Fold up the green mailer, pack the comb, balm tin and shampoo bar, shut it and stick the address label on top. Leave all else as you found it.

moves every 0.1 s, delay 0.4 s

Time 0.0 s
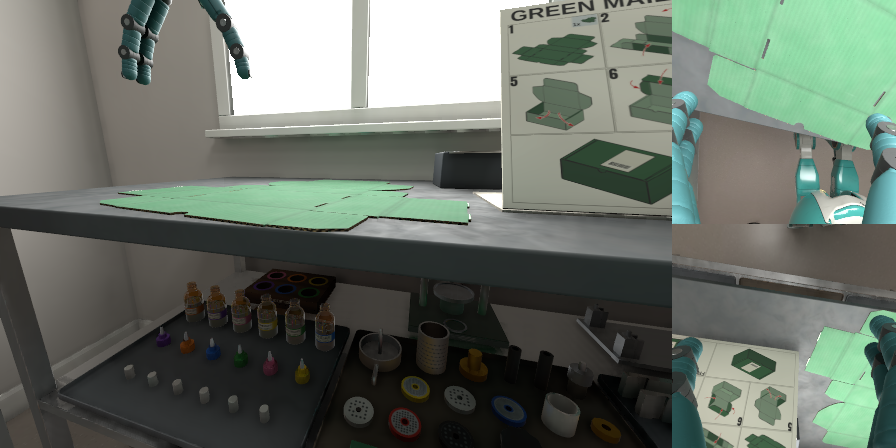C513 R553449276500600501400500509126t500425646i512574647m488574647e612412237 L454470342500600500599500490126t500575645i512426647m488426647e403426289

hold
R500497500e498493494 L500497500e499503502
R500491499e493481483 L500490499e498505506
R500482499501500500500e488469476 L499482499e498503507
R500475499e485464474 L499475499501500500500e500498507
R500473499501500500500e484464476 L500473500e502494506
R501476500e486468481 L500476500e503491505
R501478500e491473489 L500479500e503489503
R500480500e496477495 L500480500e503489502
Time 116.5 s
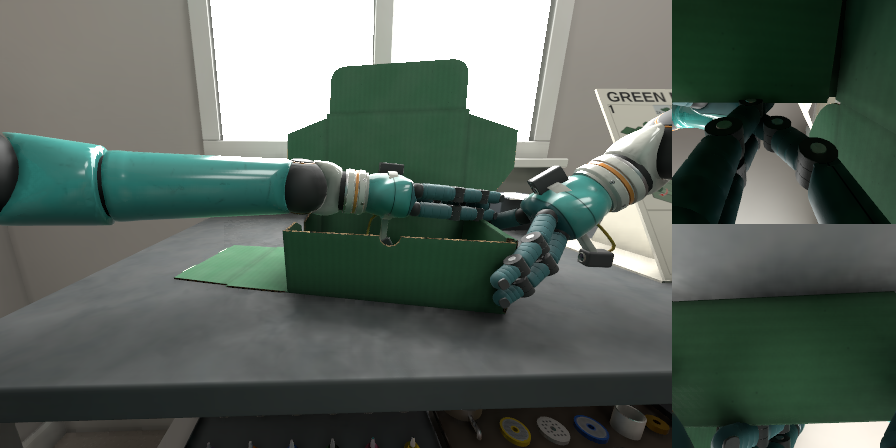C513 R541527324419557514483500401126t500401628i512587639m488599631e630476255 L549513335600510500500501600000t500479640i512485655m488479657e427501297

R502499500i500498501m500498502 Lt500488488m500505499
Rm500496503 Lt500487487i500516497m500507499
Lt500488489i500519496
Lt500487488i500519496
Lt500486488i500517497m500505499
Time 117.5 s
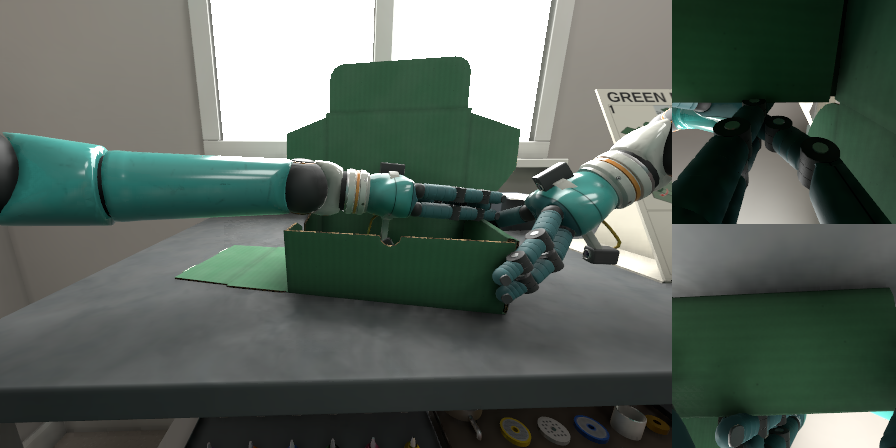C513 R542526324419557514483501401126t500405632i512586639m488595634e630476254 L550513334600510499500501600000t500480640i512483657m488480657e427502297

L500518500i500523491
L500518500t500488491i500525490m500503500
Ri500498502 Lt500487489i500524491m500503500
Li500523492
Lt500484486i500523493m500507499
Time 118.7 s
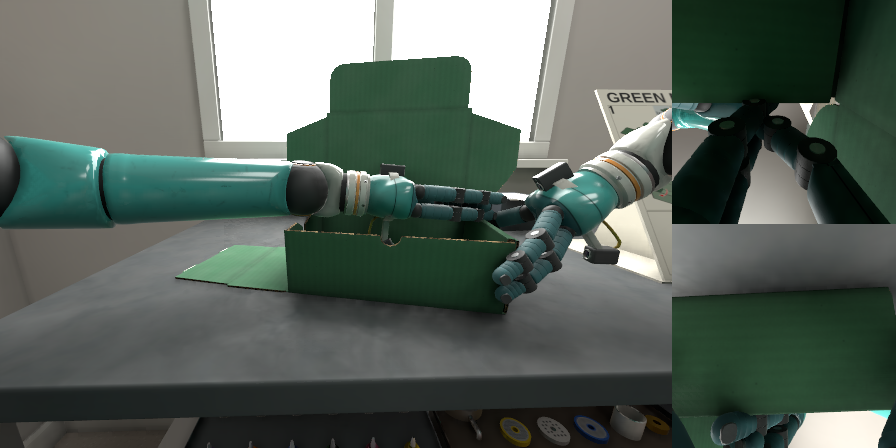C513 R543526324419557514484500401126t500405631i512585640m488595634e630476254 L550513334600509499501501600000t500480641i512489655m488478658e428502297

Rt500501501i500499501m500499501 L500512501t500487490
Rt500499500i500501500m500501500 L500503501t500487489i500526491
Rt500498499i500502499m500502499 L500494501t500485488
Rt500497497i500503498m500503498 L500486501t500487489i500518495
Rt500496496i500504497m500503498 L497481501501500507500t500482485i500503500
R501501499t500496496i500513491m500504497 L490481502501500518500t500483486i500499501
R513496496499502498500t500496497i500514490m500504497 L483482502502500523500t500486490i500498501m500507499
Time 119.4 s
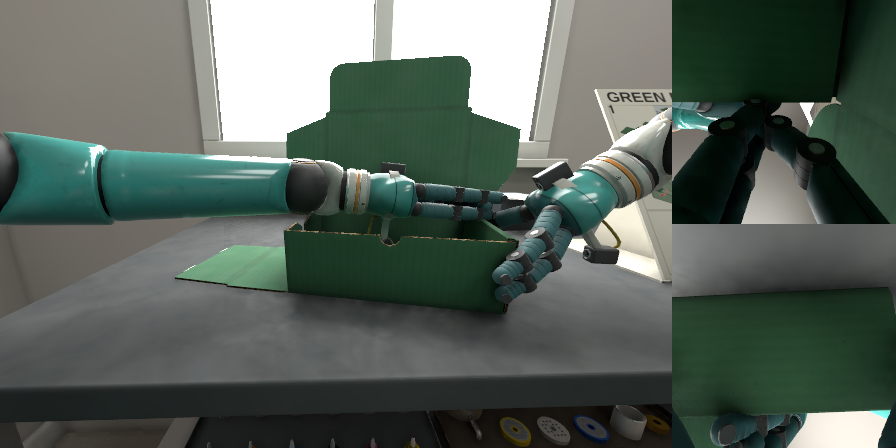C513 R542526324419557514484500401126t500404631i512586640m488596633e630476254 L549513334599510499500501600000t500481641i512490655m488479658e426500297

R529490491498505496500 L478486501503501525500t500487490
R536484485499508495500 L475489499503502525500i500501500m500507499
R534481481499510495500t500499499i500503498m500501499 L473489498504502525500t500486489i500501500
R524476479498511496500 L466492494505504523500t500489491
R512469479498511496500 L458494490507506519500t500487490
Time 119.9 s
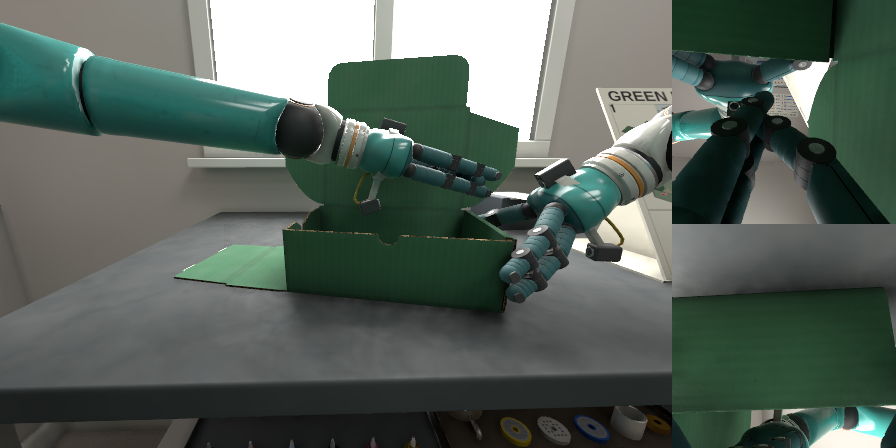C513 R546524323421559515481500402126t500399627i512598631m488601630e633472250 L544504334593536500500498600000t500480641i512482657m488479658e423467302

R498465481499508497500 L454496487507507517500t500487491
R488463484499505497500 L454495486507508517500t500487490
R481469488498500493500 L455495486506509517500t500488492e484473482
R477478492498495487500e493493520 L456496486506509517500t500488491m500507498e485476482
R475484495498491484500 L455496486506510517500t500490493m500507498
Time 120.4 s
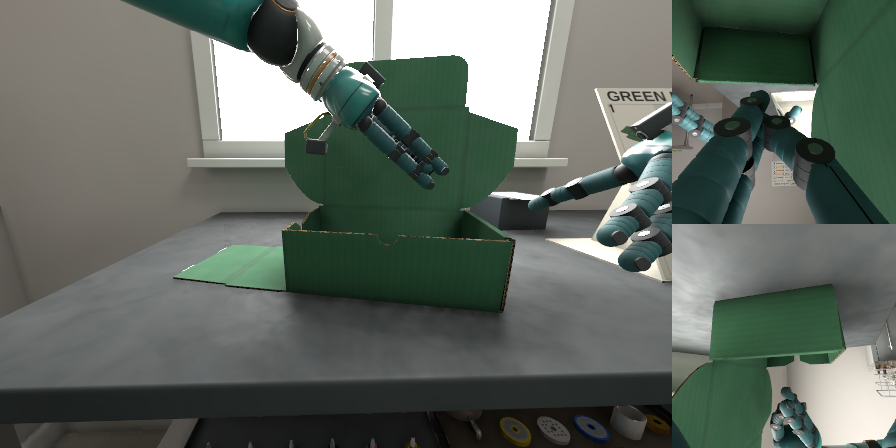C513 R559511313430566528463500407126t500398626i512602628m488602629e638455232 L524500331572570500510489599000t500479641i512480658m488478658e417440296

R475484496497490483500 L454497487506512517500t500488492m500508497
R475484496497491483500 L454499492506516516500t500489493m500508497
R475484496497491483500 L456502498507521514500t500489492
R483490497497493488500 L459506504508526511500t500491494m500506498
R493496498 L462508509508528508500m500506499e488506495
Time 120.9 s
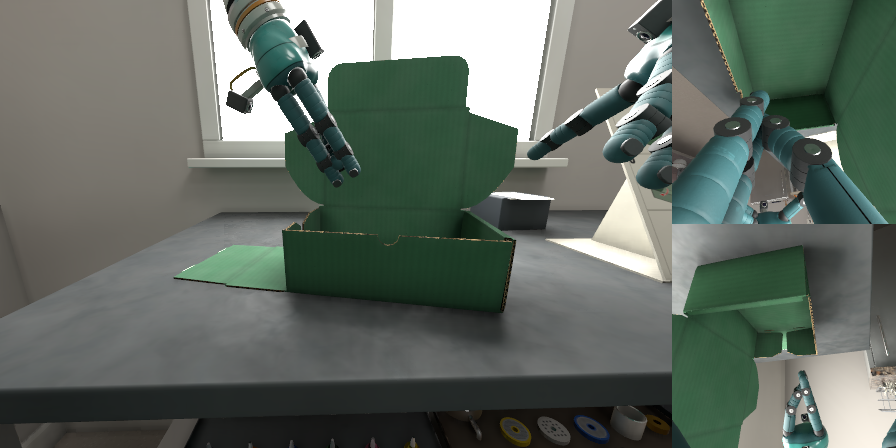C513 R549498307444580523469506405126t500398626i512603628m488602629e634452243 L498498324547588501530483594000t500479642i512480658m488478658e407429286

L465509511507529507500t500492495m500506500e490507497
L467509512507530506500e491508498
L467510512506530506500
L466510512505530506500t500492495m500508499
L476506509503521504500i500505499m500508500
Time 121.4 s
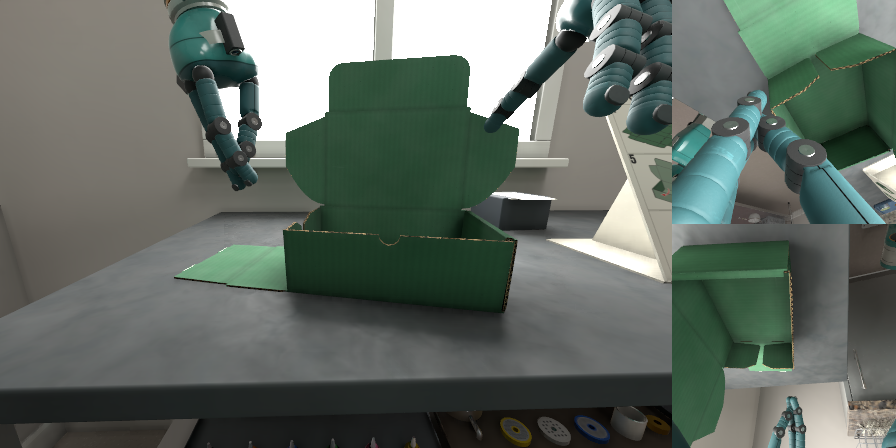C513 R541493305461591514481507402126t500398626i512602628m488602629e627449255 L475501325527596499571481568000t500476641i512477658m488479656e400431282

Lt500492495
L499500500501502501500t500493496i500504498m500508499
Li500503499m500506499
Lm500508499
Lt500502501i500496501m500502500
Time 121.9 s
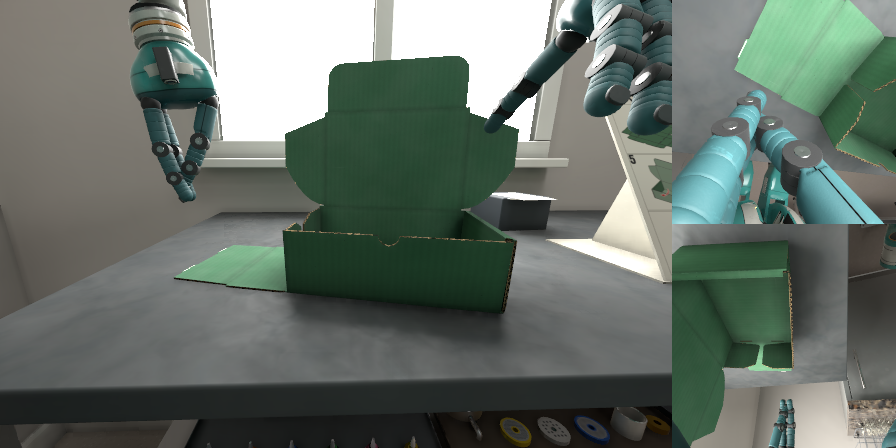C513 R541493305460591514481507402126t500398626i512602628m488602629e627450255 L459505331517598496595484527000t500476642i512478658m488477658e396435281

Lt500530512i500480501m500481499
Lt500561514i500460496m500468496
Lt500591507i500450491m500449488
Lt500577495i500464491m500459489
Li500476492m500473492
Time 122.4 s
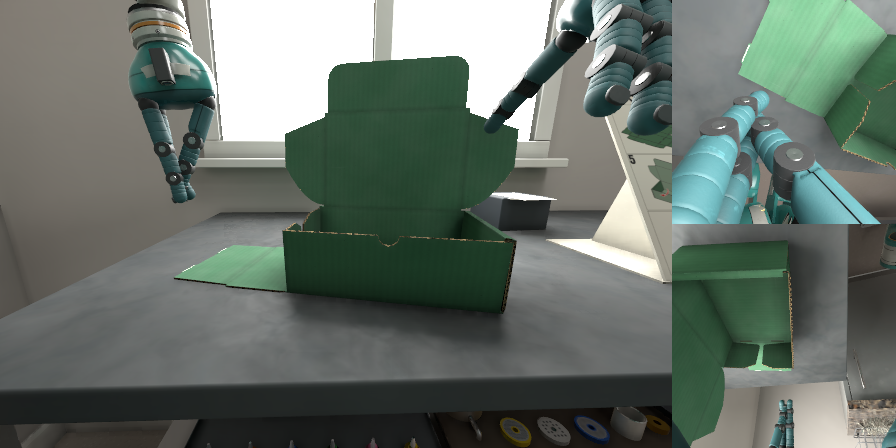C513 R541493305460591514481507402126t500398626i512602628m488602629e627450255 L459505330517599497595485526000t500477642i512479657m488475658e396435281

Lt500522491i500488495m500483493
Lt500509496m500488495
Lt500503498i500498499
Rt500510509i500493506m500494505 Lt500501500
Rt500541525i500471520m500470520 Lm500500499
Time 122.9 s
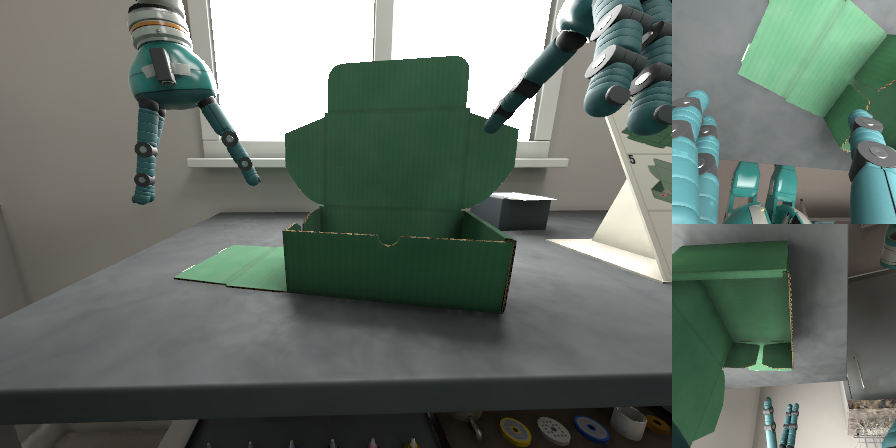C513 R541493305460591514481507402126t500398626i512602628m488602629e627450255 L459505330517599497595485526125t500571648i512428649m488431650e396435281

Rt500574529i500435528m500436528 Li500501500m500502500
Rt500600515i500425523m500425523 Lm500504500
Rt500607485i500434511m500435511 Lm500502500
Rt500578475
Rt500541479 Lt500499499i500500499m500501500
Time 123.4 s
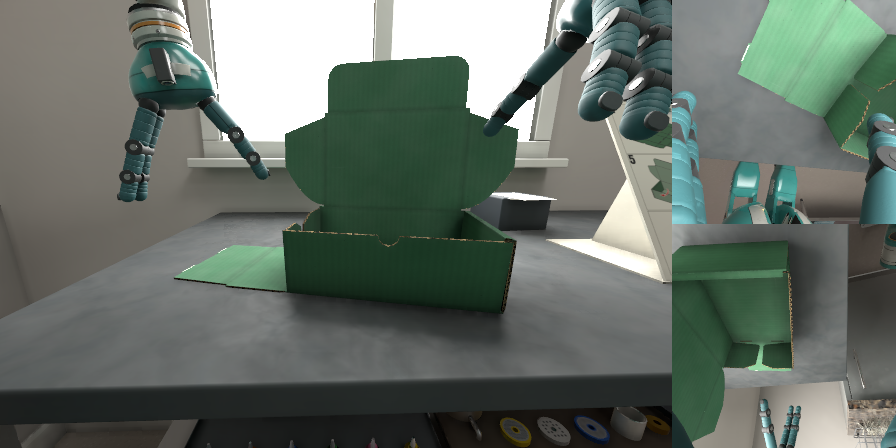C513 R541493305460591514481507402126t500418641i512589639m488589639e627450255 L459505330517599497595485526126t500576646i512425647m488422646e396435281

Rt500516490
R499500501t500513491i500490499 Lt500498499i500502499m500502500
R495503507500500495500m500490499 L500503502500501500500t500490500i500510500m500510500
R489507517500501488500t500512491i500490499 L499506503500503500500t500488500i500512500m500512500
R485508523500502484500i500491499m500491499 L499508504501504500500t500489500i500512500m500511500
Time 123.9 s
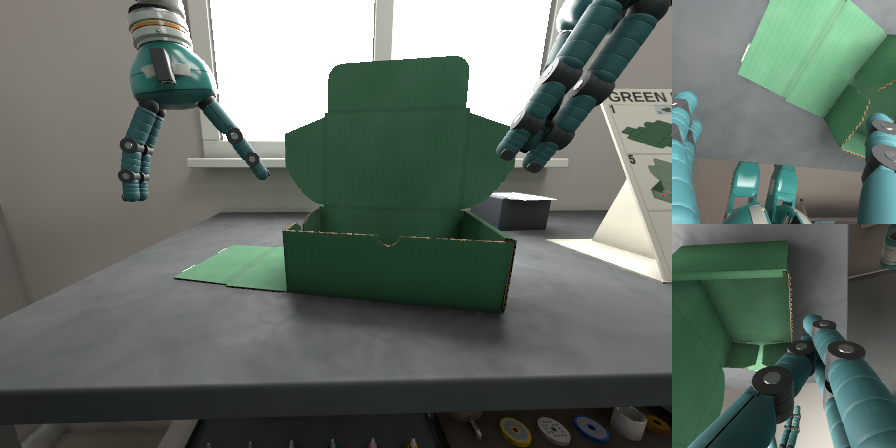C513 R541493305460591514481507402000t500522643i512524658m488525658e627450255 L459505330517599497595485526126t500575646i512426647m488426647e396435281

R484508524501502483500t500513490 L499508504501504501500t500492499i500511499m500511499
R484510524501502482500t500514488 L499508503501504501500t500494500i500511500m500511500
R483513525500502482500t500515488e454493535 L499508503501504501500t500494500i500512500m500511500
R477518526499501486500e454497530 L498508504501504500500t500494500i500512499m500512500
R472524525498501491500t500515488m500492499 L498508504501504500500t500493500i500512495m500512496
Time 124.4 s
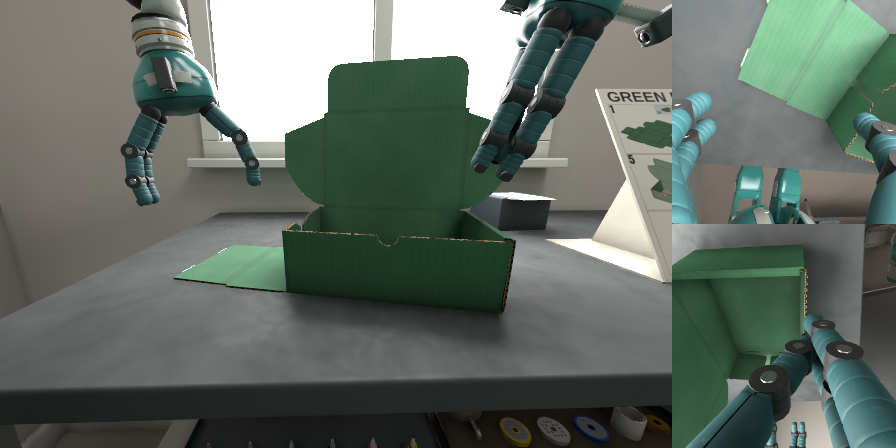C513 R537496312477596515481511402000t500521644i512524658m488524658e614449270 L459507332516599497596485522106t500562646i512440647m488439647e397436283

R472532521497501496500t500515487i500492499 L499507504501504501500t500492500i500512490m500512492
R476538516497500499500m500493500 L499507504501505501500t500491500i500513485m500513485
R485544510498500500500t500515487 L499508504501504501500t500491497i500511488m500511487
R493547504t500518484i500493500 L499508504501504501500t500491493i500504493m500509491
R498541500t500519483 L499508503500504501500t500491490i500503498m500503497
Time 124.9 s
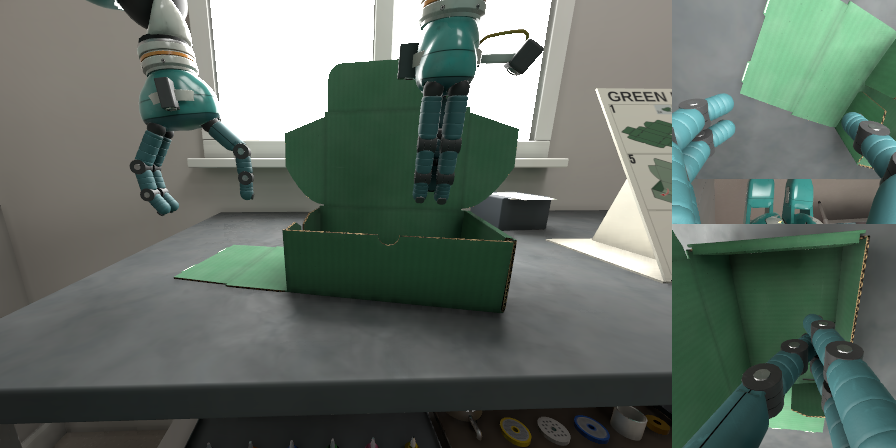C513 R525506326502599513482513403000t500521643i512524658m488524658e590450286 L458512334515599497598486514079t500553646i512458644m488457645e398438284

R500531499t500514487 L499507503500504500500t500488486i500502499m500502499
R500518500t500516485 L499507503501504500500t500489490
Rt500517484m500491499 L499508504501504501500t500494499i500503499m500503499
Rt500517484i500490499m500489499 L498509505501504501500t500506506i500501500m500501500
Rt500515485i500488499m500487499 L498509506501505501500t500503501
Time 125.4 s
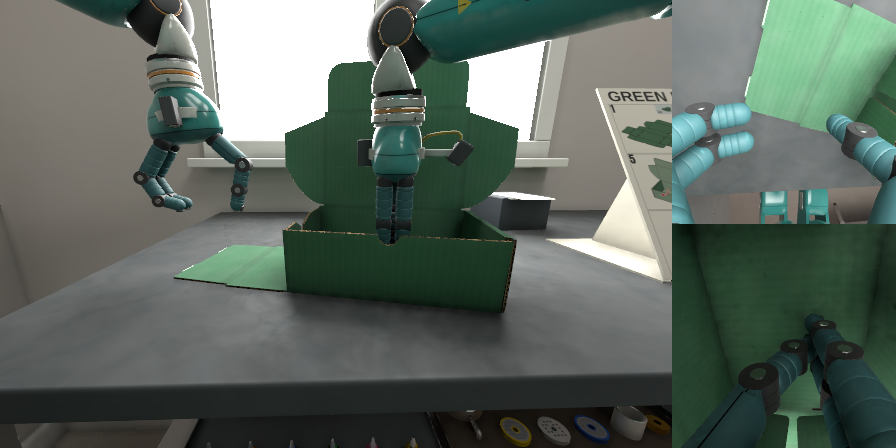C513 R519528329502599510482510402000t500522641i512526658m488526658e585462290 L458516336513599497599487506051t500539638i512470631m488471631e399440286

Ri500486498m500486498 L499508505501505501500t500499496e503500502
R500511500t500516484i500484498m500482498 L499507505500504501500t500495494
R501511501t500516485i500482497m500481497 L499507505500504501500t500499498
Ri500480496m500481497 L498509505500504500500t500496498i500505499m500505499
Rt500517484m500480496 L498509505501504500500t500498499i500500501m500499500
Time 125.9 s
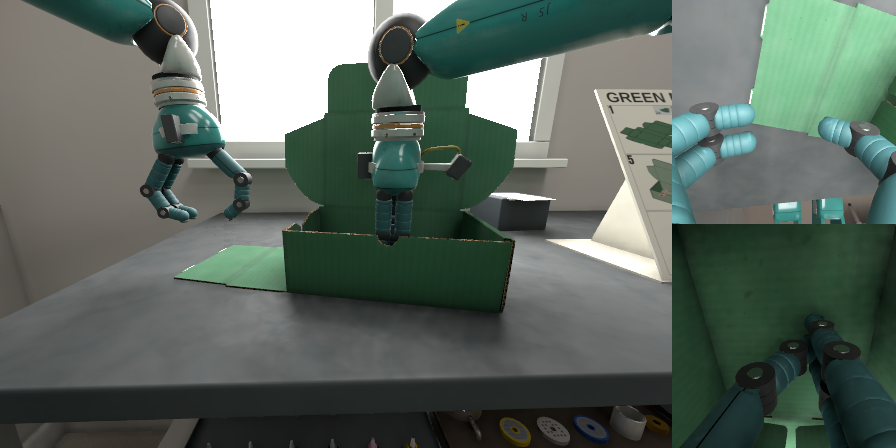C513 R519528330502600509482509402000t500521641i512525658m488525658e585462290 L457520338511599498599488497045t500535634i512472630m488472630e400442288

Rt500516484i500478496m500482497 L499508505501504501500m500499500
Ri500475495m500490499 L499508506501504501500i500498501
Rt500517483i500474494m500492499 L498508506500504501500
Rt500516484i500473494m500489499 L498509505500504501500
Rt500517483i500487497m500485498 L499508505500504501500
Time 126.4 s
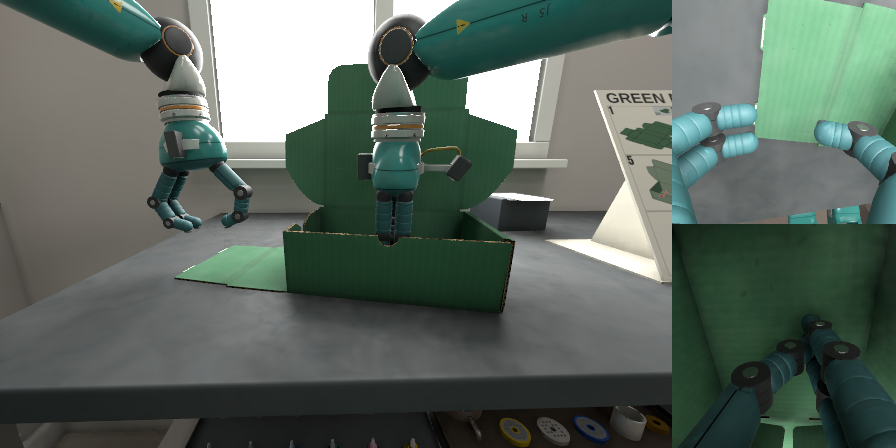C513 R519529329502600509482509402000t500520641i512522658m488522658e585462291 L456524340510599498599490489038t500529629i512474630m488474630e401444290

Rt500517482i500495499m500483497 L499506504501503500500
Rt500517483i500497500m500482497
Ri500499500m500480496
Ri500499500m500480496
Ri500496500m500478496
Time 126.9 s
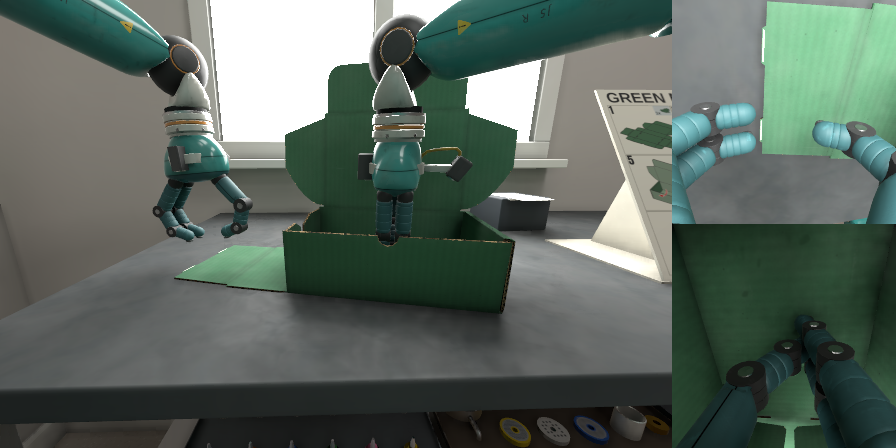C513 R519529329501600509482509402000t500518641i512517657m488522658e585462290 L455528342508600498598491482040t500529629i512473631m488472630e402446291

hold
Rm500477495 L500501502
Ri500494499m500473493 L500501503
Rm500472492
Rt500516484
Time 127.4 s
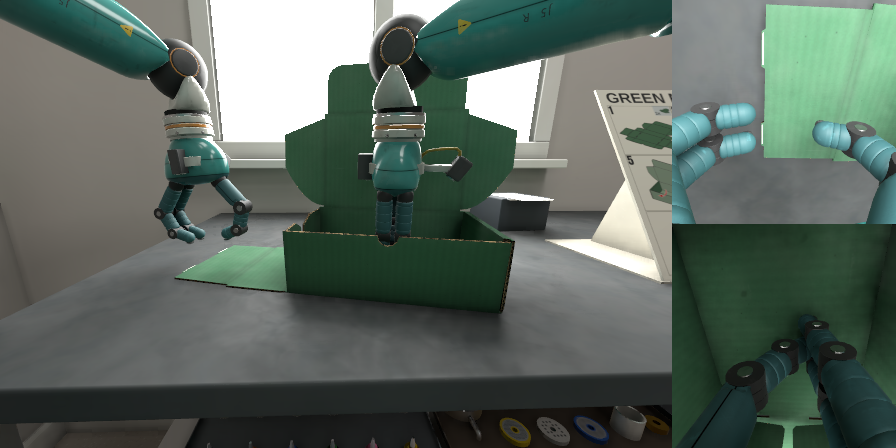C513 R519529329501600509482509402000t500518640i512520658m488522658e585462290 L455529342509600499598491481040t500529629i512473631m488472630e402446291

Rm500483496
Rt500517483i500494499m500497500
Rt500517484i500493499m500502501 L499504500499499500500
R501511500t500517485i500492499 L498515498499497499500
R500512500i500491498 L497524497500495498500
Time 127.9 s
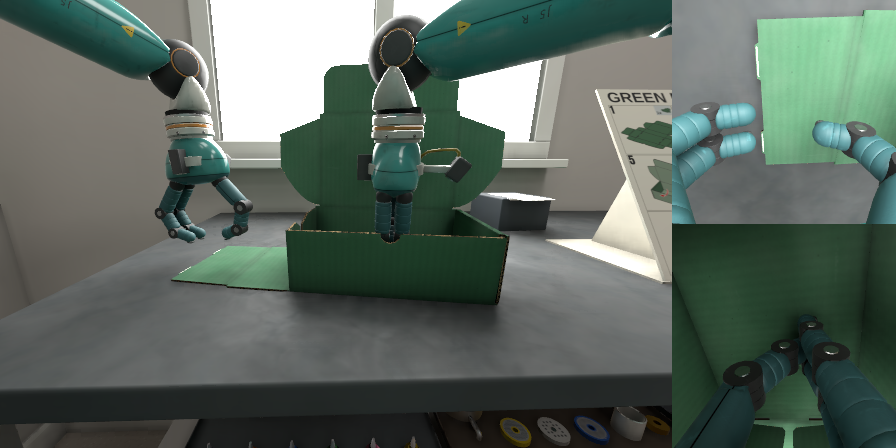C513 R519529330501600510482510402000t500517640i512519657m488513656e585462290 L455529342509600499598491481040t500529629i512473631m488472630e403446291

Ri500489499 L498524498500496498500
R501513500i500488498 L500518501500499498500
Rt500520481 L505510501500500499500
Rt500517484i500487497m500499500 L508506500i500499501
Rt500518483i500486496m500499500 L511506500i500499501
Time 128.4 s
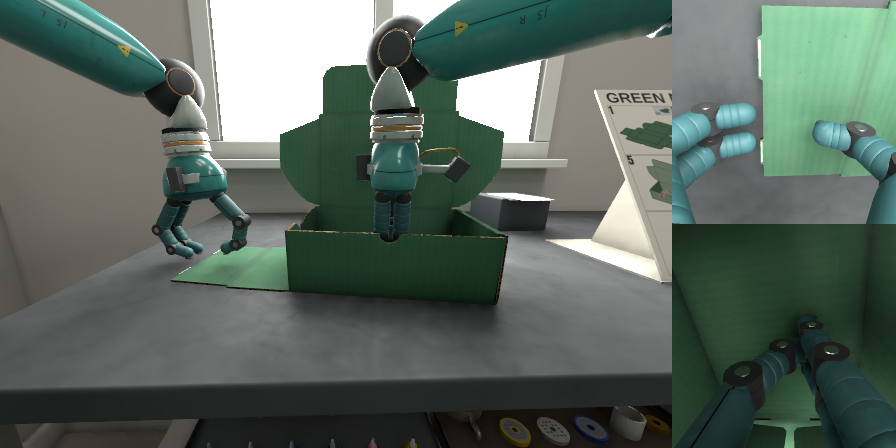C513 R518529330502599510482510402000t500517640i512520657m488515657e585462291 L454537341511599499598489487040t500529629i512473631m488472630e401450291

Rt500518482i500486495m500499500 L509506500m500499502e507498504
Rt500516485i500489496m500500501 L507506500i500500502m500500502e504499502
R501513502t500515486i500490497
Ri500498501m500498500 Lm500503502
Ri500500502m500496499
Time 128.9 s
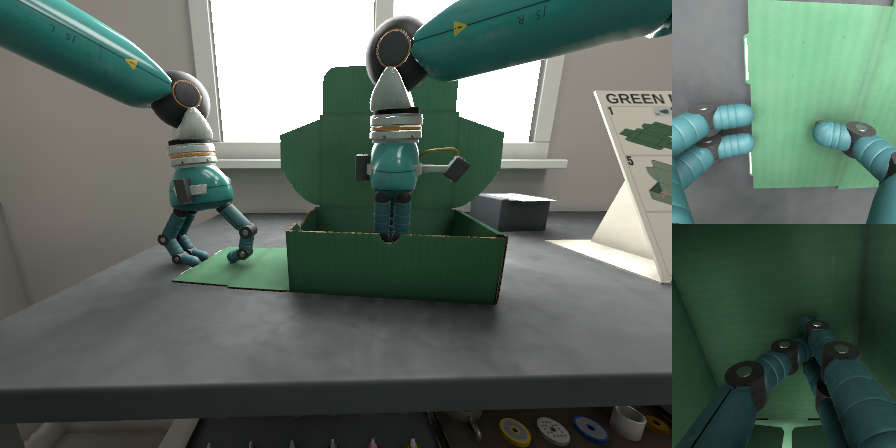C513 R519529330502600509482510402000t500519639i512518657m488517657e585463291 L457538341511599499599489487042t500529629i512471629m488470629e403450293

Rt500514487i500500501m500495499 L504506500499501498500i500503502m500504502
Ri500501501m500494499 L505504500499501496500i500504502
Rt500514488i500496499m500493498 L505502500498500494500m500505502
Rt500513488i500495499m500492497 L504501500498500493500i500505501m500506502
Rt500516485m500491497 L503498500498501491500i500506501m500507501
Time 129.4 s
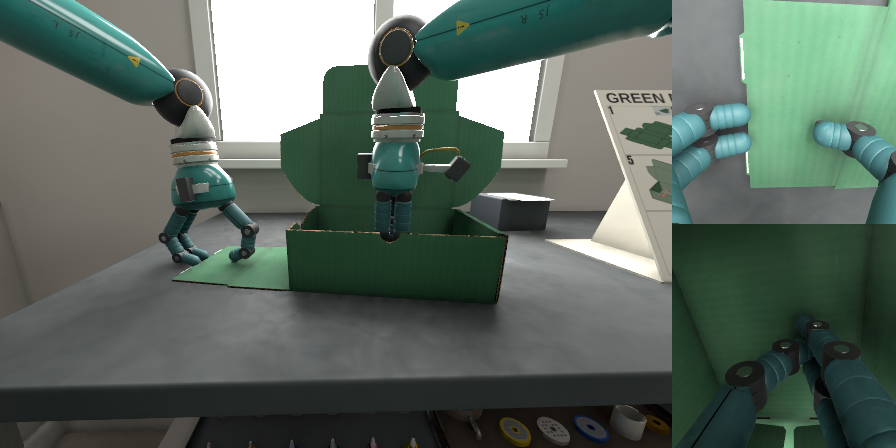C513 R519529330501599510482510402000t500519640i512518657m488519657e585462291 L457537341511599499599489487043t500529629i512469630m488469630e403450293

Rt500513489i500496499m500491497 L503495501499501489500i500506500m500508500
Rt500514489i500494498m500497500 L503492501499500487500i500507499
Ri500493497m500500501 L505488500498500486500m500508498
Rt500514489i500492497m500501501 L506486500498500486500i500507497
Rt500515489i500491496m500501501 L508485500498501486500i500508497m500509497
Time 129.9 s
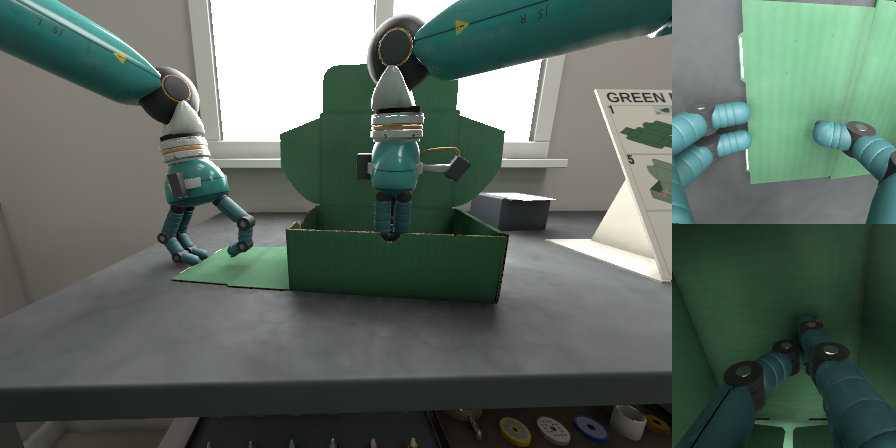C513 R519529330502600509482510402000t500518640i512520657m488515655e585462291 L457535341523597497596477487043t500529629i512470633m488469633e399451290

Rt500512490i500490496m500501501 L510487500498501488500m500510496
Rt500512491i500495498m500499500 L510493500i500508496
Ri500497500m500498499 Li500508497m500509497
Rt500510493m500491497 Lm500509498
Rt500511492m500489496 L508501500500500498500
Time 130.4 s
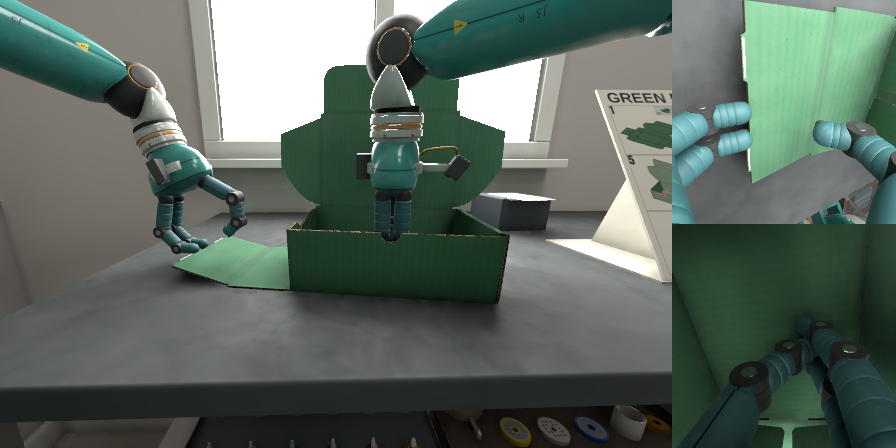C513 R519528330502600510482510402000t500521640i512517655m488520657e585462291 L458528341544590494589456488042t500529629i512471632m488470632e392454285

Ri500497500m500488495
Rt500512491i500496500m500488495 Li500505500m500507500
Rt500510492i500496501m500490497 Li500504500m500506500
Ri500494501m500496500 L511498499499501495500i500503501
Rt500511491i500492500m500497501 L514493499498501490500m500505501
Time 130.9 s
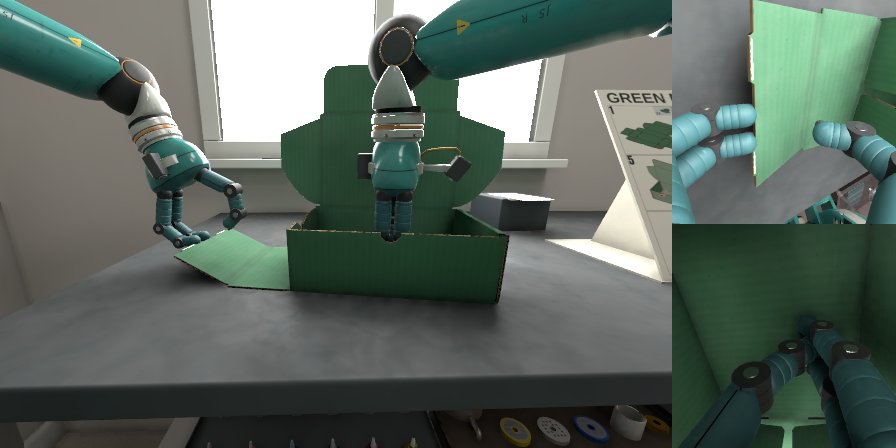C513 R519529330501600510482510402000t500522640i512519656m488518656e585463291 L458527341545589495588454489039t500529629i512474629m488473629e392454285

Rt500510491m500497501 L517490498498501490500i500502501
Rt500510491i500492499 L519491498499500492500i500502502m500504502
Rt500512491i500491498m500496500 L522493497i500501502
Rt500511492i500490497m500494500 L523497497t500498501i500502503m500503503
Rt500510493i500489496m500495500 L519504498499501503500t500489500i500507502m500507502
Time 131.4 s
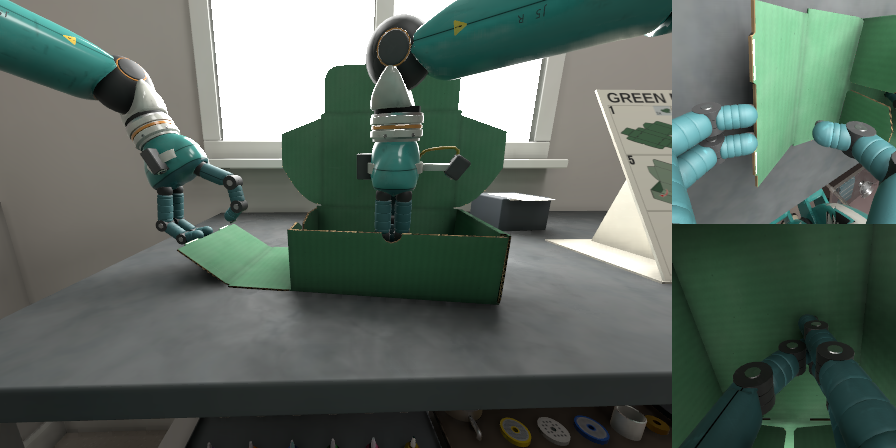C513 R519529330503599510482510402000t500521640i512520658m488519656e585462291 L460523341553585493584447489038t500529629i512475629m488474629e391455284

Ri500485495m500496500 L512513499500501510500t500487500i500509503m500509503e514492510
Rt500511491i500489497m500499500 L507518500501500514500t500488500i500502504m500501504e517490512
Rt500512490i500496500m500496499 L504520500501500516500t500492500i500500505m500500505e517492511
Rt500509492i500498501m500494499 L502521500501500516500t500502499i500495505m500496505e518493512
Rt500511490m500495499 L501511502503500516500t500500497i500503499m500504499
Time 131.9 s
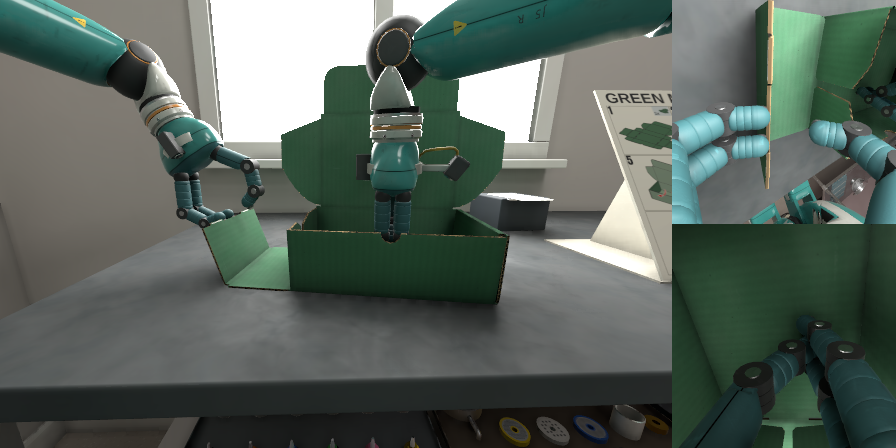C513 R519529330502599510482510402000t500521641i512517656m488518657e585462291 L468520340550586494586450488016t500521630i512488626m488488626e394452287

Rt500512489i500494500m500494499 L498510502502500514500t500496495i500507496m500508496
Rt500510491i500496500m500492499 L496510502501500511500t500492494i500509495m500509495
Rt500514487i500496500m500491499 L497507502501500507500t500492496i500509496m500509496
Rt500513489m500490498 Lt500494499i500507499m500506499
Rt500510492i500496499m500486497 Lt500502505i500494504m500494504
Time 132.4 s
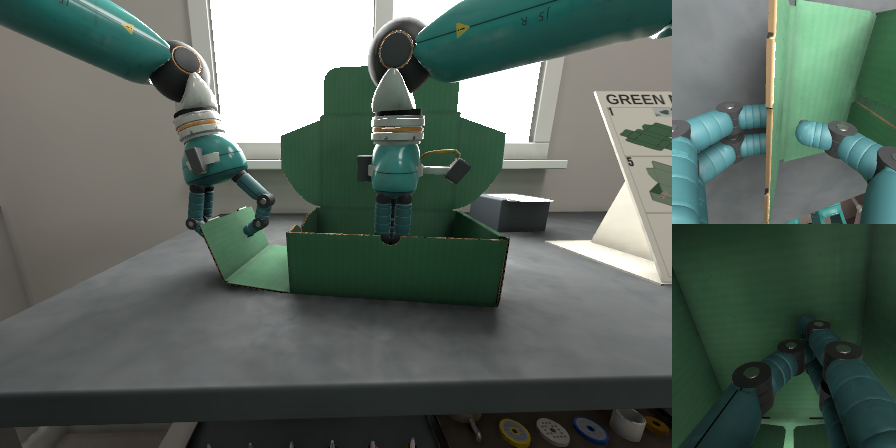C513 R519529330501599510482510402000t500521640i512518657m488519657e585463290 L467529339523597497596476487010t500516627i512489629m488489629e403448292

Rt500512490m500483497 Lt500504505i500496504m500496504
Rt500513490i500496498m500485498 Lt500499501i500501500m500501500
Rt500513490i500495498m500484497 Lt500493496i500507497m500507497
Rt500513491i500495497m500481495 Lt500489493i500511494m500511494
Rt500513491i500494497m500481494 Li500508495m500508495
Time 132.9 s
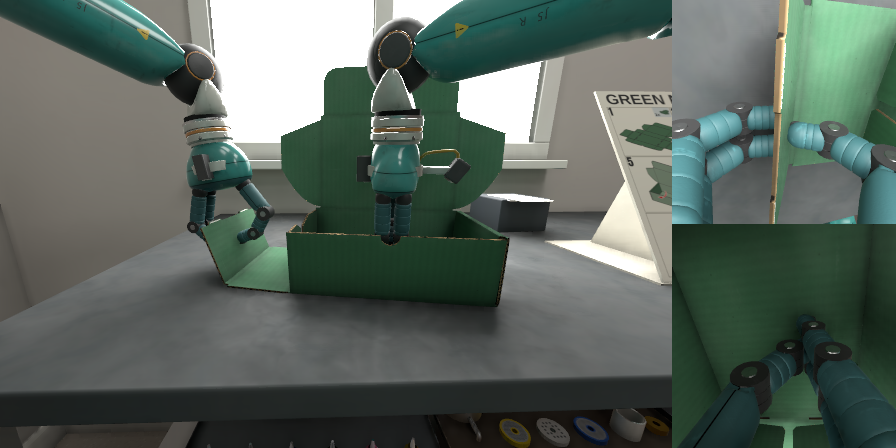C513 R519529330501600510482510402000t500520641i512519657m488517657e585463290 L466530339517598498598482487005t500512628i512491630m488490630e405448293

Rt500514491i500493497m500489497 Lt500490495i500509496m500509496
Rt500513492i500492497m500495499 Lt500490494
Ri500496500m500495498
Rt500509495i500496500m500491497 Li500509495m500509495
Rt500510493m500489497
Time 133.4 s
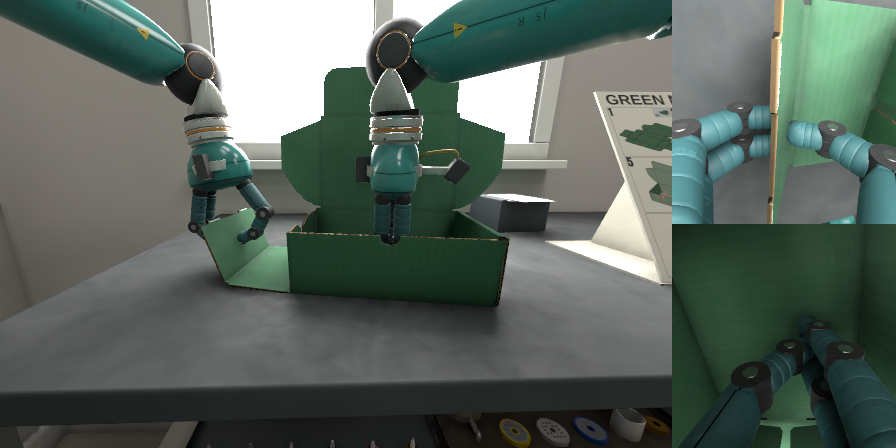C513 R518529329502600509482509402000t500521641i512517656m488518657e584463290 L467530339518598498598482487000t500510628i512494629m488493629e405448293

Rt500508494i500495500m500486496
Rt500509492i500490499m500493499
Rt500509491i500492500m500495500 L499502501
Ri500489499m500496501
Ri500490499 L499502502
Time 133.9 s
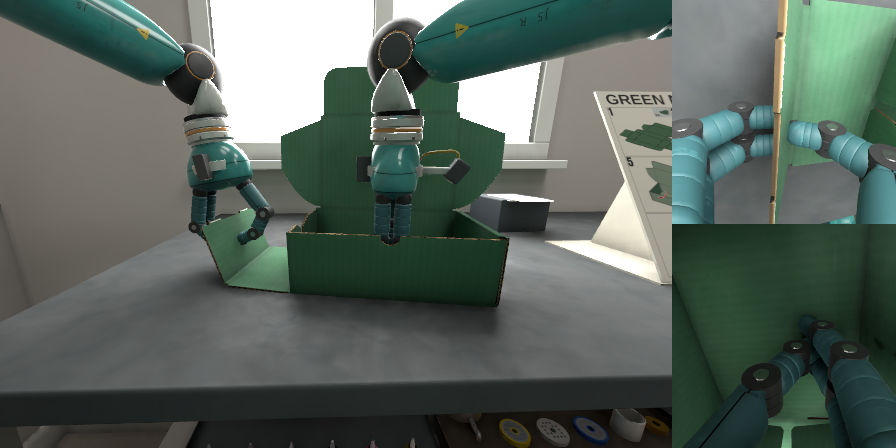C513 R518529330502600509482510402000t500524641i512520656m488518656e584463290 L467530339518598498598482487000t500510628i512494630m488494629e405448293

Rt500509492m500495500
Rt500509492i500492499m500498500
Ri500489498 L500499502500500503500
Rt500510493i500487498m500499499 L504492503501501510500
Ri500486498m500499499 L508485503502501515500
